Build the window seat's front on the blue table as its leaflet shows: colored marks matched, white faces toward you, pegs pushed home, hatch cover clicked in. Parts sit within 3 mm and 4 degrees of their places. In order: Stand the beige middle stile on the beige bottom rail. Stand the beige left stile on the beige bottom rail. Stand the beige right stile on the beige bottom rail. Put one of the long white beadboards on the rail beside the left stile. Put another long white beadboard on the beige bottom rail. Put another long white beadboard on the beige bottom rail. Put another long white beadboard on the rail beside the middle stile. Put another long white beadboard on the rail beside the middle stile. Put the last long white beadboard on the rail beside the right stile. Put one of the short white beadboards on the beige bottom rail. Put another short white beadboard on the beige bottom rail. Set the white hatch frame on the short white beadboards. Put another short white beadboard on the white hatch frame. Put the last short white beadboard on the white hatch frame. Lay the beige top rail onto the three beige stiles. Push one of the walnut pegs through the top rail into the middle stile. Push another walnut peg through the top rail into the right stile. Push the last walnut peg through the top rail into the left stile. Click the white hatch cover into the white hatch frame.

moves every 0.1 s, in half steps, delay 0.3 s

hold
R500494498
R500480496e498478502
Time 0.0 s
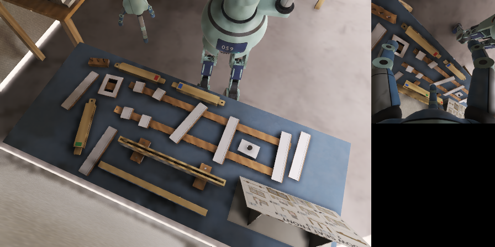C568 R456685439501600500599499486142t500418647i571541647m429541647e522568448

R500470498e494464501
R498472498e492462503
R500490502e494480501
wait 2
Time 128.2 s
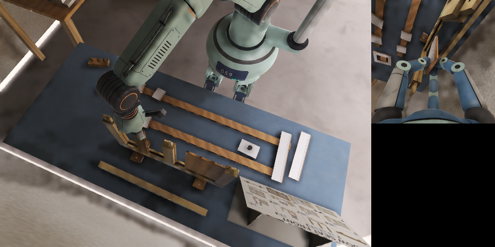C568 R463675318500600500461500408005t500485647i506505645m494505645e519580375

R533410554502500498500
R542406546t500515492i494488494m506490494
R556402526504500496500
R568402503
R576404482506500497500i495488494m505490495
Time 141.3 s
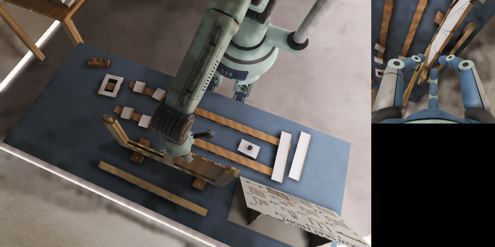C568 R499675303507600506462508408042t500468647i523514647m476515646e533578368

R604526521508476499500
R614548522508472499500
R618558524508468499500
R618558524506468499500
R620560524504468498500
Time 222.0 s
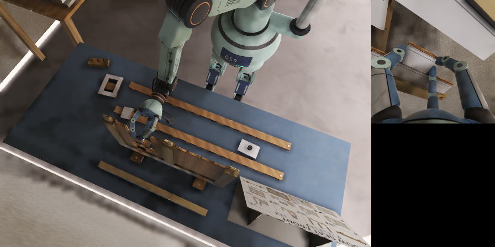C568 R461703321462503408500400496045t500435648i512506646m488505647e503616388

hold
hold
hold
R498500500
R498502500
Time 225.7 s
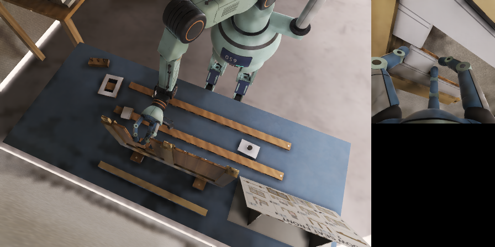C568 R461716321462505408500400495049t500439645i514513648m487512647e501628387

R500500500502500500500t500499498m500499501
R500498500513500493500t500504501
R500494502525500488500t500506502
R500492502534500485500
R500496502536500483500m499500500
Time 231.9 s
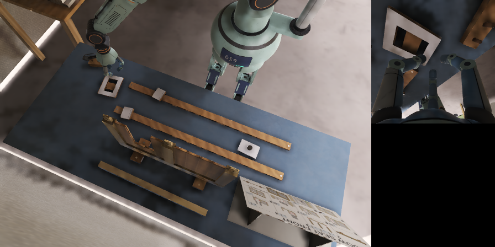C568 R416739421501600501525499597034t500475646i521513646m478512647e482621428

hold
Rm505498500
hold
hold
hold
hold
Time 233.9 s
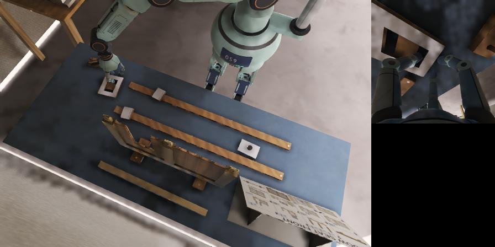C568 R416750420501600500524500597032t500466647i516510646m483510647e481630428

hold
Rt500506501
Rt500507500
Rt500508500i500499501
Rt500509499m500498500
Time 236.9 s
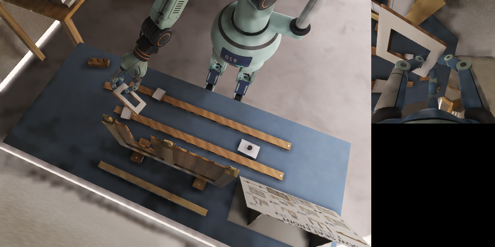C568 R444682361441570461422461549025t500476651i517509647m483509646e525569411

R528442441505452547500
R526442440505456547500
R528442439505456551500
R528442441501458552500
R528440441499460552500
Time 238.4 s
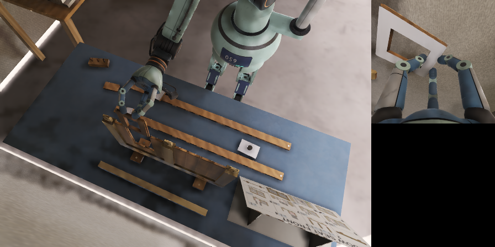C568 R464648319462508408496400493025t500476651i517509647m483509646e528570405

R501508506
R501514510
R501510508
hold
hold
hold
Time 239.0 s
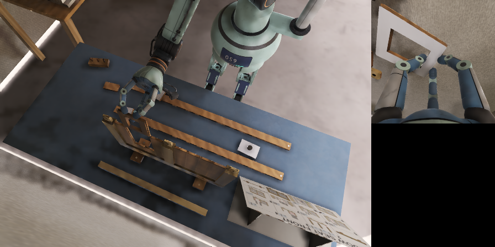C568 R464650320461508408496400493025t500476651i517509647m483509646e527571405

hold
R500502500
R500504500
R500506500
R500508500
R500510500
R500510500
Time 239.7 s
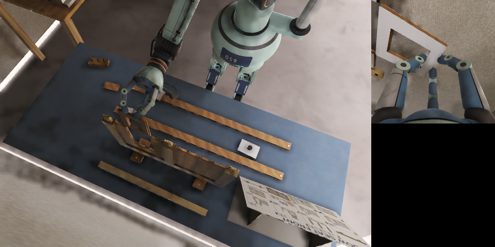C568 R465651321462508408496400493025t500476651i517509647m483509646e527572405

R500510500
R500510500
R500508500
R500506500
R500504500
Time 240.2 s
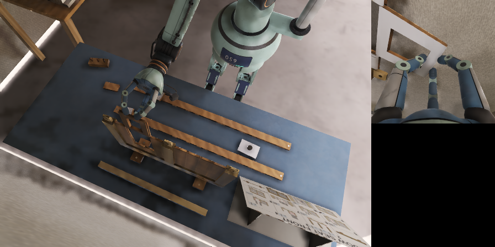C568 R465653321462508408496400493025t500476651i517509647m483509646e525573404

hold
hold
R500520500i500501500m500501501
R500544500i500502500m501501502
R498562500m501501502
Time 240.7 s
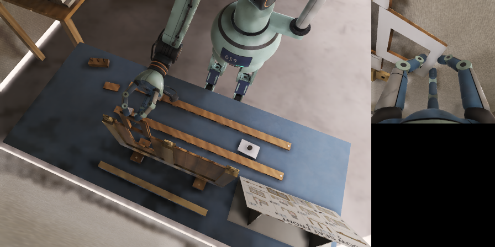C568 R465655321462508408496400493025t500476651i517509647m483509646e525574403

R500572500i500499499m501498501
R500576500500500502500i500495499m501495499
R500576500i500492498m501492497
R500578500
R502578500
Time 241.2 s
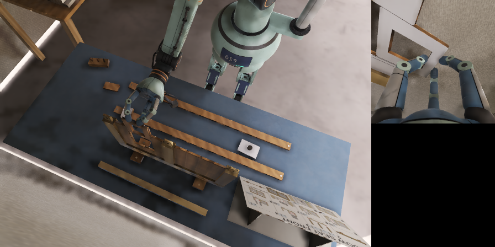C568 R465667321462508408496400493026t500479651i517513647m483513648e518583398

R502574500i499498500m500498499
R500566498i499497501m499497499
R500548500m499496499
R502530500i499494501m499493499
R502514500i499492499m500492498
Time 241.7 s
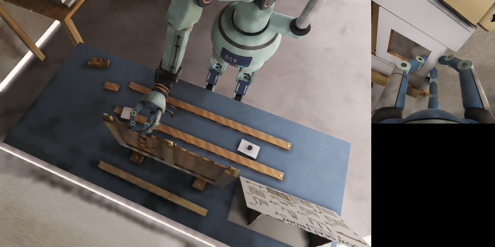C568 R465688321462508408497400493025t500478651i517511646m484511647e510600391

Ri499491498m501490498
hold
hold
Rt500485498i506504500m494504500
R500500500t500490496i509507500m491507499
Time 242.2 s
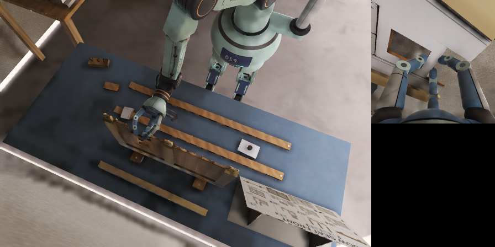C568 R465696321462508408497400493025t500477651i516510648m482510647e507607389

Rt500490496i511510501m492508499
Rt500494498i504504501m496504500
Rt500501500i499499500m501499501
Rt500505500i496496499m503497501
Rt500507500
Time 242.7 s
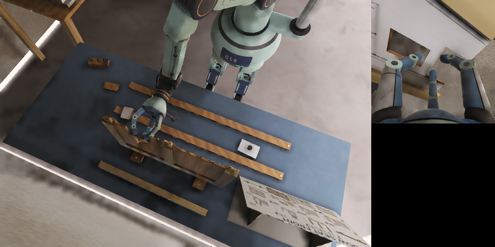C568 R465696321462508408497400493043t500466648i523514648m476514646e507607389

Rt500505499
hold
Rm501500500
hold
hold
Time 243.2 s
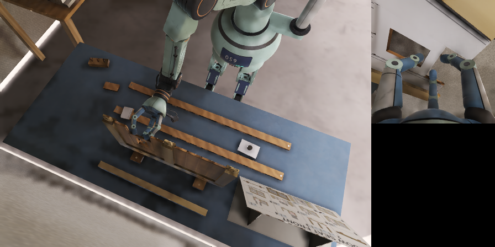C568 R465696321461508408497400493037t500471647i521513647m478513647e507607389

R508498521
R516498544502498500500
R514502560514494501500
R507510567528488503500
R493518554541482508500
R478524538553476515500
R473526529554472520500
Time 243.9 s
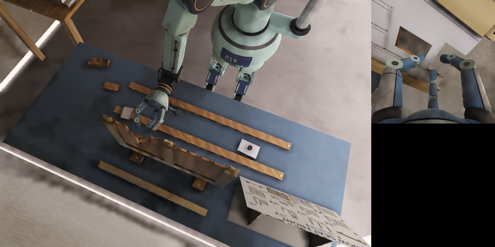C568 R467696329463512408497401488036t500471647i521513647m479513647e506603393

R475526528554472522500
R477524526556472526500
R478520524554474527500
R478520522554474527500
R482522520551474529500
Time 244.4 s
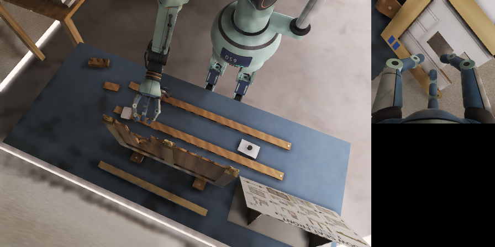C568 R463703340478548415519417448036t500471647i521513647m479513647e505592404

R482520520551474531500
R482522520551476529500
R480526522555482530500
R477530526555492532500
R479534528555502530500
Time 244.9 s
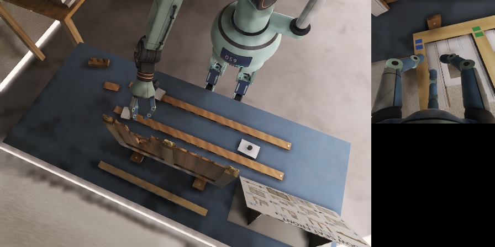C568 R457710348479578441554459427036t500471647i521513647m479513647e510586404

R479538530557508530500
R479536528557502534500
R481532524555492534500
R484530522555482532500
R486530521553476531500
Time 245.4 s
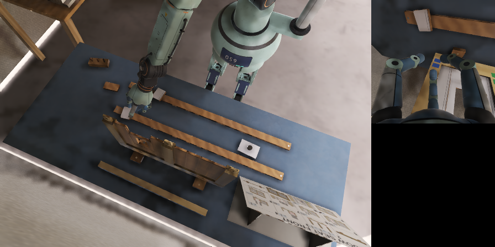C568 R450719357458589484564516424036t500471647i521513647m479513647e515590394

R488528521551472531500
R488530521549472531500
R486536521547474529500
R486542521540478526500
R488544515522488516500
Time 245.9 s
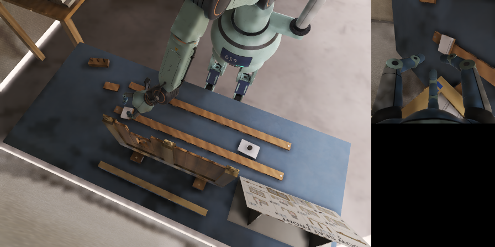C568 R444725364432572514562566458036t500471647i521513647m479513647e516603383

R491538507508496505500
R496522504
hold
hold
hold
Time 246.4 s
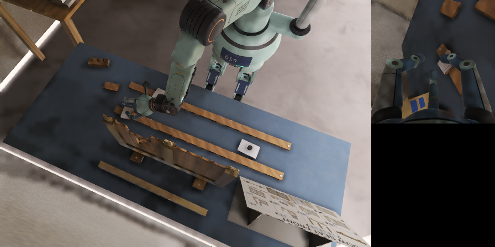C568 R439734368418553519552585488036t500471647i521513647m479513647e513619377

hold
Rt500510500i511506500m489506500
Rt500512502i513507500m487507500
Rt500513501i513507500m486507500
Rt500514500i514508500m486508500
hold
Rt500506499
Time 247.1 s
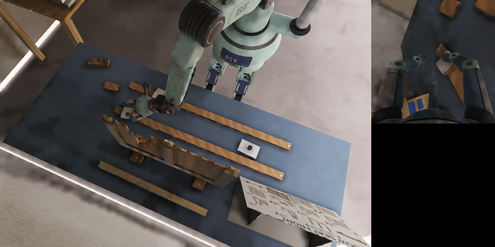C568 R439736368418553519552585488042t500478647i528516647m472516647e513620377

Rt500502499i503502499
hold
hold
hold
R492514499
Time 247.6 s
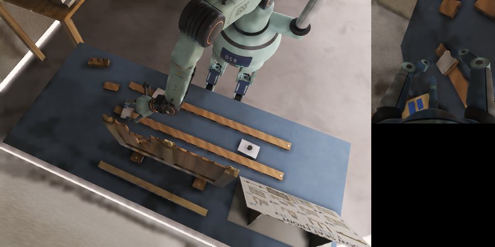C568 R439736368418553519552584488054t500492647i542524647m458524647e513620377

R486528501
R484536500
R486540501
R488534503500498502500
R492522501
R496512500
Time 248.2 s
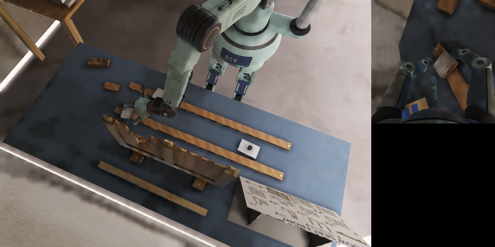C568 R437742368418553520552584488054t500492647i542524646m458524647e511626377

hold
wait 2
Ri494497500m506496500
hold
Ri495497500m506496500
Ri495497500m506497500
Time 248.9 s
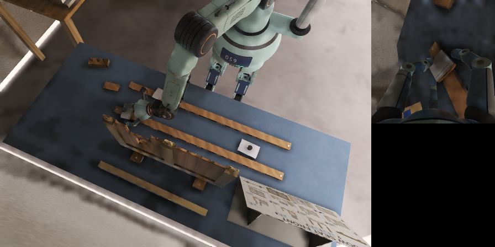C568 R435746368417553519552585489054t500492647i542524646m458524647e510631377

Ri495497500m506497499
Ri495497500m507497499
Ri494498500m508498499
Ri493498500m509499499
Ri491499499m509500499
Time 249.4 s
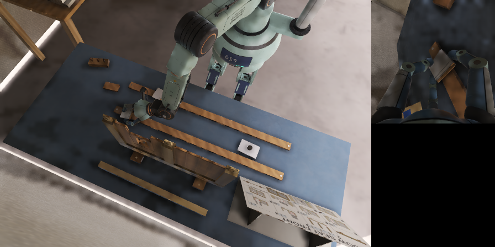C568 R435746368417553519552585489045t500492647i537521647m464520647e510631377

Ri490500499m510501498
hold
hold
R500476502
R500450502
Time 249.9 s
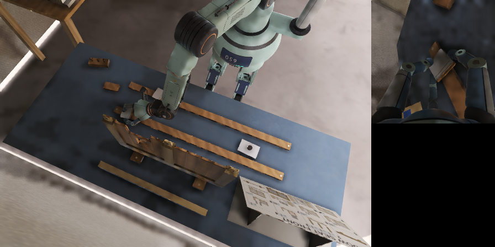C568 R435746368417553519552585489044t500492647i537520647m466520647e510631377

R500424500498502500500
R500412500494504499500
R500428498478518502500
R502460498461532504500
R502486498453540503500
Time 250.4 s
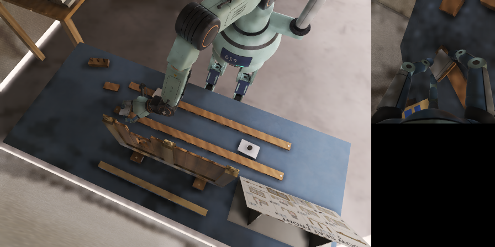C568 R435736368417553519552585488045t500492647i537521648m466521647e511622378

R502502498449542505500
R500506498449542507500
R502508498449544505500
R502508498449544505500
R502506500451544507500
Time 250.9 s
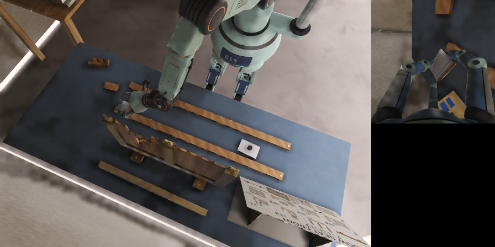C568 R436726368421558522539574446045t500492647i537521648m466521647e513612380

R502506500453544505500
R502506498453546505500
R500508498453546507500
R502508500453546507500
R502506500455546508500
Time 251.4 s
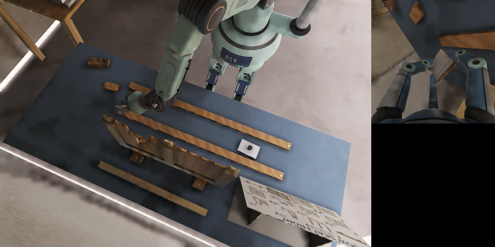C568 R437729368428565525504539408045t500492647i537521648m466521647e512611381

R500506498455548508500
R502508500455548506500
R502508500455548506500
R502506500457550508500
R502506498457552508500
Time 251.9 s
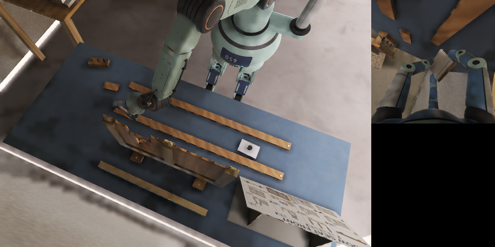C568 R437731368435571526459496409045t500492647i537521648m466521647e511611382

R502506498457552506500
R502506500459550506500
R502508500461550506500
R502508500461552506500
R502508500461554506500
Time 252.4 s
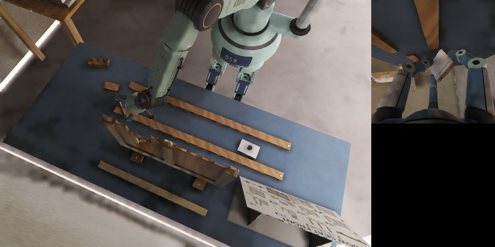C568 R438733367442578525425461447045t500492647i537521648m466521647e510611383

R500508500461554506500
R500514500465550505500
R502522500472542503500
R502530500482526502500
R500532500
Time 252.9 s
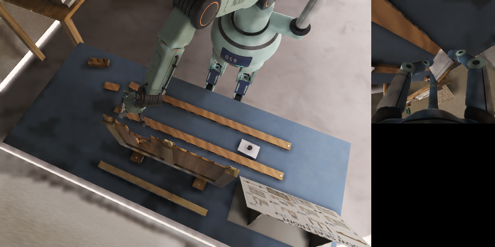C568 R439735367449583522416447507045t500492647i537521648m466521647e509611385

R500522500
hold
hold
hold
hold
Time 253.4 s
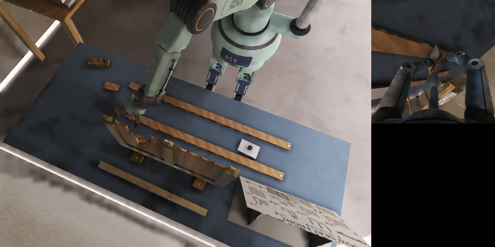C568 R439742367452586520421448532037t500492647i530521647m473520645e506616384

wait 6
Ri506500500m494498502
Ri514504500m483505502
hold
Rm488505500
hold
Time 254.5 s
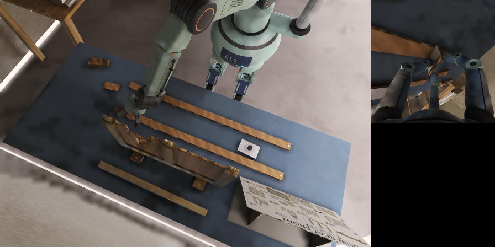C568 R439742367452585520421448532036t500492647i530520646m472519646e507616384

hold
hold
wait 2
R506488497
R513478495
R513476493
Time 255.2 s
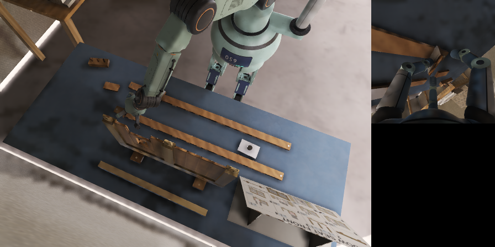C568 R439742367452585520421448532054t500492647i541524646m458524647e507616384

R510482497
R506490499
hold
hold
hold
